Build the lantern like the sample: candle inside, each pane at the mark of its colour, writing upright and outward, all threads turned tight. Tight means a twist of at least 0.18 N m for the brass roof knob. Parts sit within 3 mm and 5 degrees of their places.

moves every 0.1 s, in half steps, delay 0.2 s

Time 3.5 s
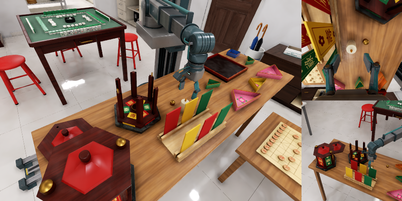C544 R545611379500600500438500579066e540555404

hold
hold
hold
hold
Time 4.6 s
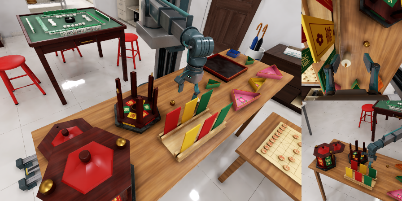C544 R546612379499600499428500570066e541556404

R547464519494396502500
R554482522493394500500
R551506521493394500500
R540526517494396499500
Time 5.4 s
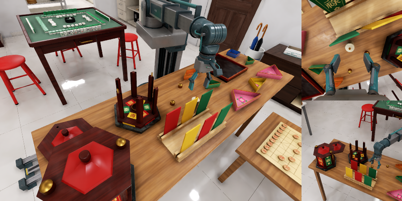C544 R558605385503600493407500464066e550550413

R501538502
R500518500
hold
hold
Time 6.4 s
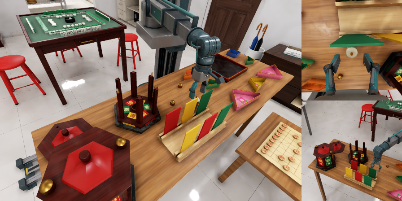C544 R560616385506600492420500440066e549560413

R500558500
R500556500
R500548500
R500530500
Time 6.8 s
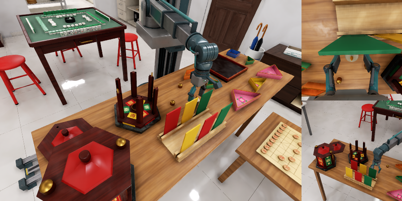C544 R560623385506600492420500440066e549565413

hold
R500504500
R500500500498500501460
R500500500500500500460
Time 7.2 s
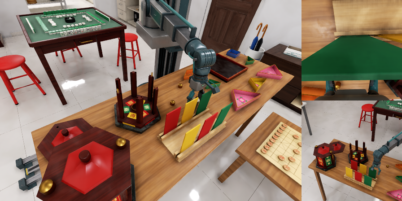C544 R560629385506600492420500440066e549571413

R500500500500500500460
hold
R500500500500500500460
R500500500500500500460
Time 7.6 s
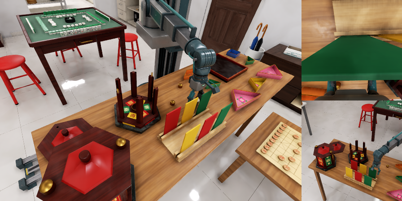C544 R560629385506600492420500440051e549571413

R500500500500500500490
R500500500500500500490
R500500500500500500490
hold
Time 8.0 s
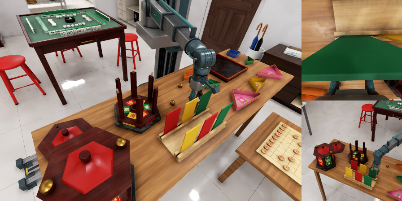C544 R560628385506600492420500440038e549571413

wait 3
R500482500
R500460500500498500500
R494424499500492500500
R486396498500486500500
R471372495500476500500
R453362491500470500500
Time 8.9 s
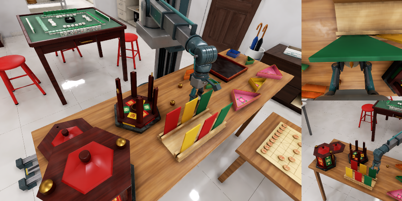C544 R560623385506600492420500439038e549566413

R430364488500464500500
R408374482500460500500
R389392479500458500500
R373408475500456500500
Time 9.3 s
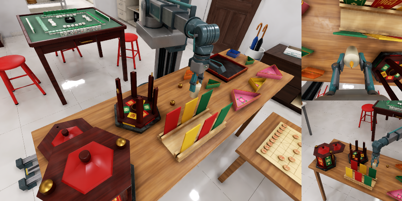C544 R553602384507599493431500428038e543547412

R362424474500456500500
R355434474500456500500
R351444472498456501500
R348452472500452503500
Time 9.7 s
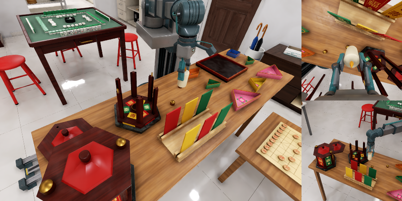C544 R533585380509599495450500413038e525533407

R347474470500448503500
R348502472501442502500
R365546474500440500500
R387586480500442500500
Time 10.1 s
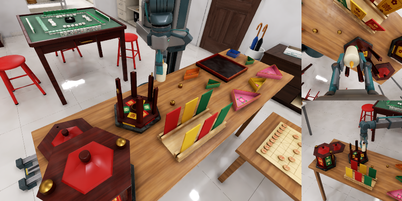C544 R509577376510599497475500403038e503526401

R424622485498450501500
R454640492498458501500
R478638497498470501500
R490624500500480500500
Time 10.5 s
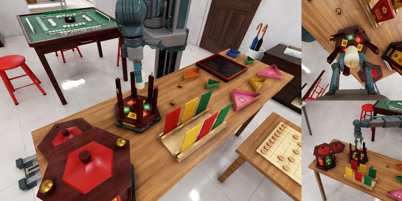C544 R489588372511599501507500400038e485535396

R497594500500488500500
R500568500
R500538500
R501518502
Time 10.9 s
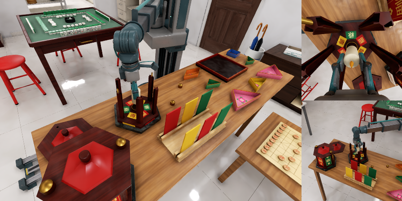C544 R486609372510599502522500402038e483554395

hold
hold
hold
hold
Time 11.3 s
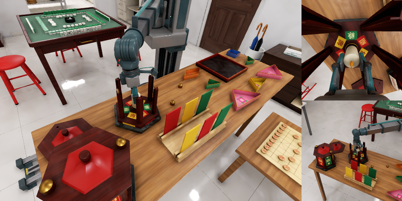C544 R486614372510599502523500403038e483558395

hold
R500510500
R500520500
R500528500
R500528500
R501518502
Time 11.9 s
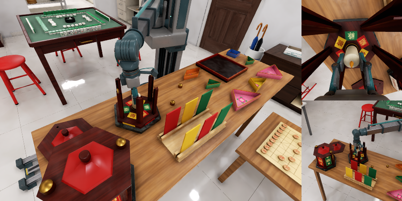C544 R486615372510599502523500403038e483559395

R500510500
hold
hold
hold
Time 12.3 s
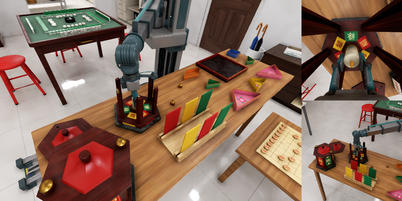C544 R486619372510599502523500403038e483562395

R500502500500500500517
hold
hold
hold
hold
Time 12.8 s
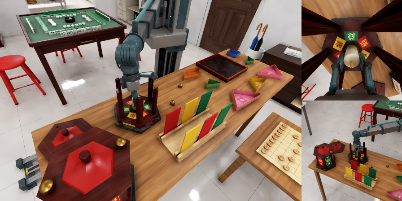C544 R486619372510599502523500403043e483563395

hold
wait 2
R500482500
R502460499500500500474
R502426499500498500500
